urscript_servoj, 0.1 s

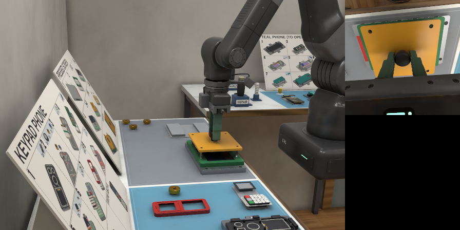R joints -11 34 114 -1 33 11, 417 1 73, 0 0 -100, 0 100 0, 29. Torso joints 460. Base. Camera 717 1020 424, -17 -95 -27, -99 17 2
servoj([-0.1883, 0.5864, 1.9822, -0.0092, 0.5720, 0.1972])
rq_move(187)
set_torso([0.460])
set_base([0.000, 0.000, 0.0000])

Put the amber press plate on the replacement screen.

servoj([-0.1890, 0.5904, 1.9835, -0.0096, 0.5666, 0.1979])
rq_move(206)
set_base([0.000, 0.000, -0.0005])
